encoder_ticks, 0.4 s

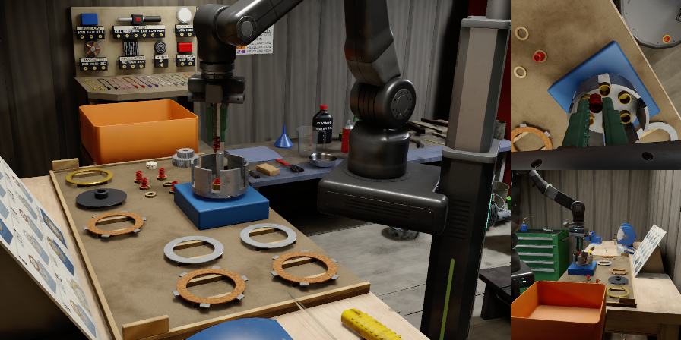R joints -63 26 94 0 60 -48, 315 355 1042, 0 0 -100, -94 -35 0, 14. Torso joints 500. Base. Camera -251 1359 1357, 41 -86 -32, -90 -43 2
1333,2343,3118,2047,2727,1504,14,500,0,0,2048

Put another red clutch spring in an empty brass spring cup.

1310,2338,3128,2051,2723,1524,12,500,0,0,2048
